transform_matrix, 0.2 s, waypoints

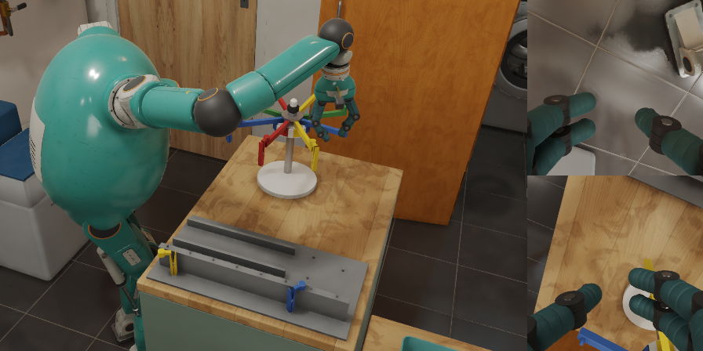R 405 -499 1176, 10 -2 -99, -93 36 -10, 20, tips 0 -19 145, 12 18 147, -12 18 147. L 67 331 372, -7 -6 -100, -36 -93 8, 30, tips 0 24 146, 12 -23 147, -12 -23 147. Base. Camera -249 -1404 1829, 38 72 -58, 90 -44 5
right matrix: -0.357 -0.928 0.104 0.405 -0.934 0.357 -0.019 -0.499 -0.019 -0.103 -0.994 1.176; gripper: 0.020; thumb: 0.000 -0.019 0.145; index: 0.012 0.018 0.147; middle: -0.012 0.018 0.147
left matrix: 0.930 -0.361 -0.073 0.067 -0.365 -0.929 -0.063 0.331 -0.045 0.085 -0.995 0.372; gripper: 0.030; thumb: 0.000 0.024 0.146; index: 0.012 -0.023 0.147; middle: -0.012 -0.023 0.147
base: 0.000 0.000 0.000

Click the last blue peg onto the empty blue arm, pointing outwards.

right matrix: -0.600 -0.792 0.118 0.365 -0.798 0.602 -0.021 -0.543 -0.054 -0.107 -0.993 1.165
left matrix: 0.930 -0.361 -0.073 0.067 -0.365 -0.929 -0.062 0.331 -0.046 0.085 -0.995 0.372
